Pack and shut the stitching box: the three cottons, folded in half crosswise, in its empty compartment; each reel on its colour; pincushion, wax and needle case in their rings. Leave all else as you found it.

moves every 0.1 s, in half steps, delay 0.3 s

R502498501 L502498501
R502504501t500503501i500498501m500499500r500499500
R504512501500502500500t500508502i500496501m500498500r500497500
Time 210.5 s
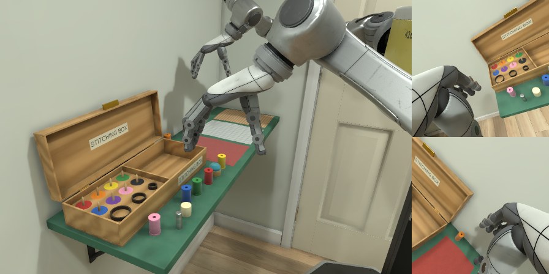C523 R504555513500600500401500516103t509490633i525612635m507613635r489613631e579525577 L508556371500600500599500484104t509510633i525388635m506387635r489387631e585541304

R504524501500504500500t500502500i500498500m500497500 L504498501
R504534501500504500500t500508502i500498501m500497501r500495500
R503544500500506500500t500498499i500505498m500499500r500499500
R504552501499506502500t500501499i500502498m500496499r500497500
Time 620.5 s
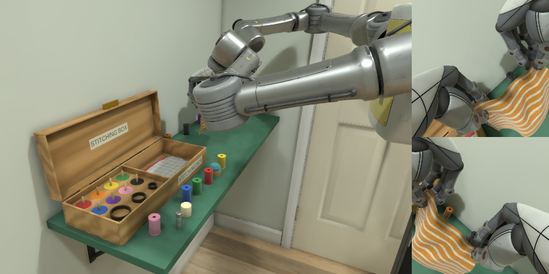C523 R510576532499600498403500525000t518546633i525559636m506558635r489554632e608507571 L496576502501600502580500441000t518452632i526437635m506438634r489442631e507544398

R476492449t501516493 L478492450t500488495
R476494446t501516493e445504480 L477494447t500488495
R476494446t501516493 L476496446t500488495
R476496446t501516493 L476496446t500488495
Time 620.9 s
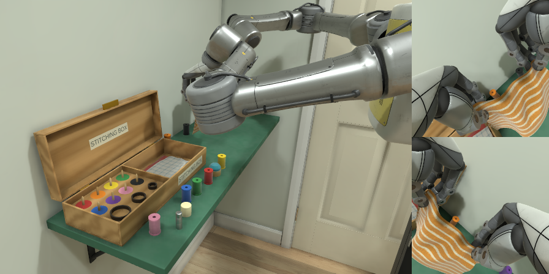C523 R505573522499600498403500524000t518546633i525559636m506558635r489554632e599508569 L491573493502600501581499441000t518452632i526437635m506438634r489442631e504544390

R477496447t501516493 L476496446t500488495
R477496447t501516493 L474496448t500488495
R476496446t501516493 L476498449t500488495
R476496446t501516493 L477496447t500488495e493494450
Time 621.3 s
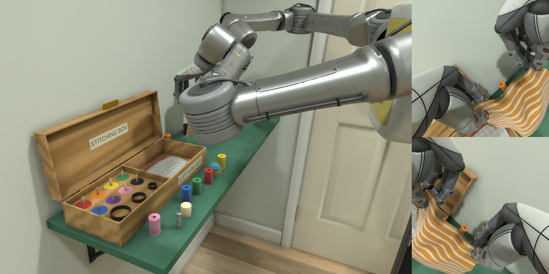C523 R499573511499600498403500524000t518546633i525559636m506558635r489554632e589509564 L486572482502600501581499441000t518452632i526437635m506438634r489442631e502544379

R476498446t501516493 L476496446t500488495
R476500446501500498500t501516493 L476498446t500488495
R477500445t501517493 L477500447498500499500t500488495
R478504446t501517493 L478504446t500488495
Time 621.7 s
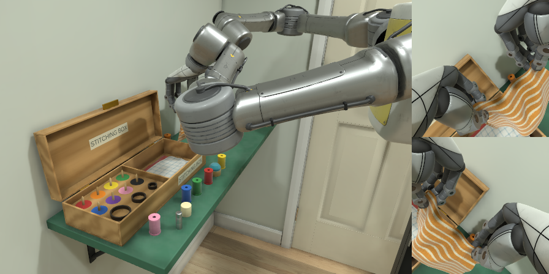C523 R494572500499600498403500525000t518546633i525559636m506558635r489554632e578511559 L480572471501600501581499441000t518452632i526437635m506438634r489442631e501544368

R480504447498500499500t501516493 L479504449500500497500t500488495
R480504447t501516493 L479506449500500497500t500488495
R480508450500498497500t501517493 L480508450497500498500t500488495
R484516452t501517493 L482512451497500498500t500488495
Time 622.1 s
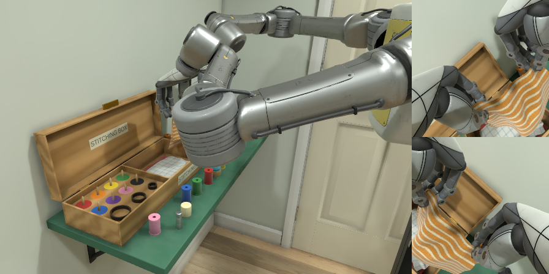C523 R489573489501600498403501525000t518546633i525559636m506558635r489554632e568512551 L475573460503600501581498441000t518452632i526437635m506438634r489442631e501544358

R488522460500500497500t501517493 L487516457498500496500t500488495
R493528467498500496500t501516493 L491522463498500496500t500488495
R497530478t501516493 L495526474497500498500t500488495e506504479
R499528484500500497500t501517493 L498524483497500498500t500488495
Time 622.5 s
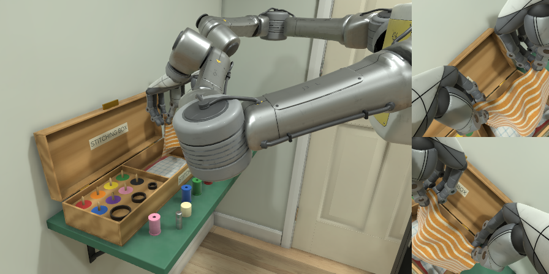C523 R484577479503600498403504524000t518546633i525559636m506558635r489554632e560515544 L471576450505600499581496441000t518452632i526437635m506438634r489442631e503544349

R502520491t501517493 L501518488t500488495
R504512495t501517493 L502512491t500488495
R504506498t501516493 Lt500488495
Rt501516493 L503500500t500488495
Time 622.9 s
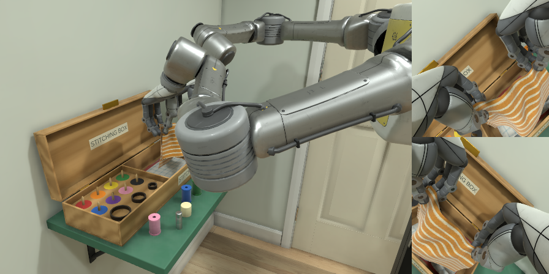C523 R484583475506600497403507524000t518546633i525559636m506558635r489554632e558518541 L470581445507600497580493441000t518452632i526437635m506438634r489442631e504545345

Rt501517493 Lt500488495
Rt501517493 Lt500488495
Rt501517493 Lt500488495
Rt501517493 Lt500488495
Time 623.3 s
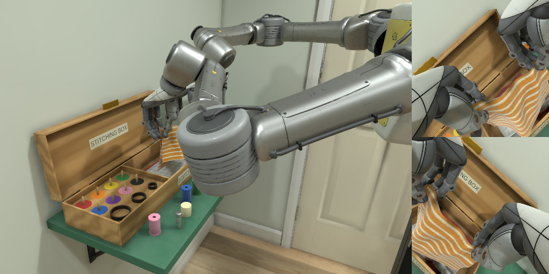C523 R484584475506600497403506524000t518546633i525559636m506558635r489554632e558519541 L470582445507600497581493441000t518452632i526437635m506438634r489442631e504546344

R503498502498500499500t501517493 L503496502t500488495
Rt501517493 Lt500488495
Rt501517493 Lt500488495
Rt501517493 Lt500488495
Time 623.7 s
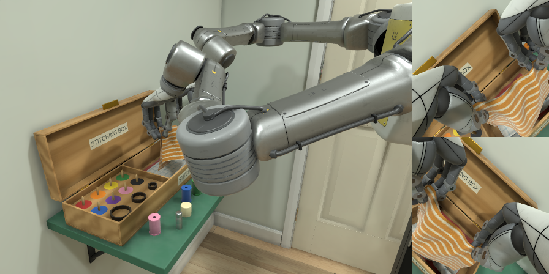C523 R484584475506600497403507524000t518546633i525559636m506558635r489554632e558519541 L470582445507600497581493441000t518452632i526437635m506438634r489442631e504546345

Rt501517493 Lt500488495
Rt501517493 Lt500488495
Rt501517493 Lt500488495
Rt501517493 Lt500488495
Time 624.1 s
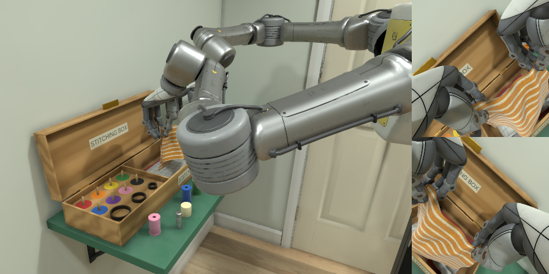C523 R484584476506600497403507524000t518546633i525559636m506558635r489554632e558519541 L470582445507600497581493441000t518452632i526437635m506438634r489442631e504546345

Rt501517493 Lt500488495
Rt501517493 Lt500488495
R500498500t501517493 L500500500t500488495
R498500503t501517493 L496502502t500488495
R492502507t501517493 L492504504t500488495
R488504509t501517493 L488506506t500488495
R490510507t501517494 L489512504t500488495
R495516504t501517494 L493518502498500499500t500488495
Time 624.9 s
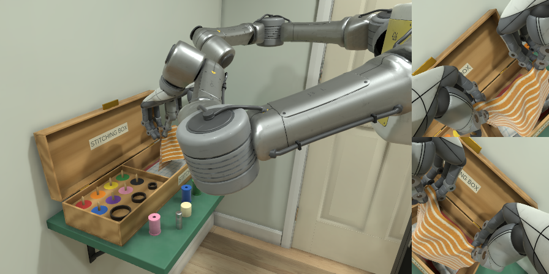C523 R483584476506600497403507524000t518546633i525559636m506558635r489554632e558519541 L469583445507600497580493441000t518452632i526437635m506438634r489442631e504546345

R503518500500500497500t501517493 L500520500498500496500t500488495
R511516496499500494500t501517493i498487495r500499500 L507520498t500488495
R518512493499500494500t501517493 L514516495497500498500t500488495
R522508491498500493500t501516493 L520510490495500496500t500488495
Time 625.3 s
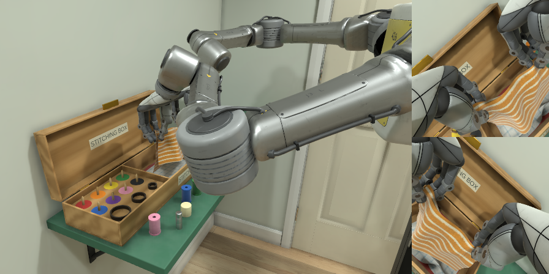C523 R481587477507600496403508524000t518546633i525560636m506559635r489554632e557521540 L467587446509600496580491441000t518452632i526437635m506438634r489442631e504547347

R524506491498500493500t501517493 L523506490495500494500t500488495
R523506490499500492500t501517493 L523506490495500494500t500488495
R516512492499500492500t501517493 L520510493495500494500t500488495
R508518496498500493500t501517493 L514516495495500494500t500488495
